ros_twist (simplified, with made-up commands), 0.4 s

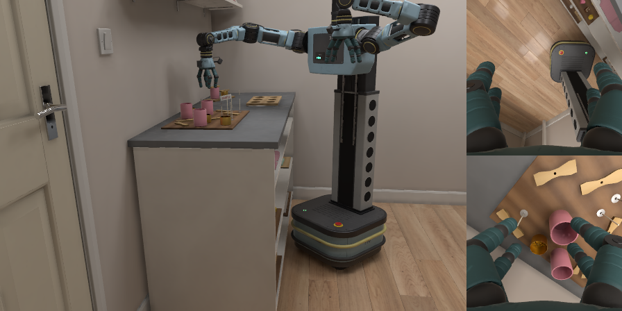R 585 -365 973, 0 0 -100, 0 100 0, 62, tips 19 -39 131, 19 39 131, -19 39 131, -19 -39 131. L 351 293 1093, 0 0 -100, 0 -100 0, 112, tips 19 66 131, 19 -66 131, -19 -66 131, -19 66 131. Base. Camera 1631 1382 1171, -54 -80 -27, -82 57 -4

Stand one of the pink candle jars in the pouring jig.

right_twist: {linear: {x: -0.001, y: -0.001, z: 0.000}, angular: {x: 0.00, y: 0.00, z: 0.00}}
right_gripper: {position: 0.062}
right_thumb: {thumb_x: 0.000, thumb_y: 0.000, thumb_z: 0.000}
right_index: {index_x: 0.000, index_y: 0.000, index_z: 0.000}
right_middle: {middle_x: 0.000, middle_y: 0.000, middle_z: 0.000}
right_ring: {ring_x: 0.000, ring_y: 0.000, ring_z: 0.000}
left_twist: {linear: {x: -0.001, y: -0.001, z: 0.001}, angular: {x: 0.00, y: 0.00, z: 0.00}}
left_gripper: {position: 0.112}
left_thumb: {thumb_x: 0.000, thumb_y: 0.000, thumb_z: 0.000}
left_index: {index_x: 0.000, index_y: 0.000, index_z: 0.000}
left_middle: {middle_x: 0.000, middle_y: 0.000, middle_z: 0.000}
left_ring: {ring_x: 0.000, ring_y: 0.000, ring_z: 0.000}
cmd_vel: {linear: {x: 0.057, y: 0.047}, angular: {z: 0.108}}
